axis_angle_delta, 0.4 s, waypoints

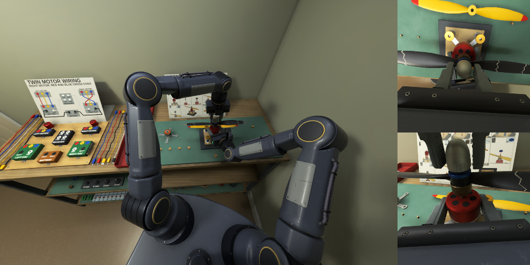R 545 114 115, 74 61 -26, 64 -77 0, 57. L 542 112 195, 1 0 -100, 41 -91 0, 36. Base. Head 20 52. Camera 45 27 716, 58 21 -79, 35 -94 0

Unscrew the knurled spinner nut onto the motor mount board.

right position: 0.0 0.0 0.0; rotation: 0.09 -0.99 0.11 0.2; gripper: 4.7
left position: 0.0 0.0 0.0; rotation: 0.01 0.00 -1.00 55.2
head: -0.1 0.0
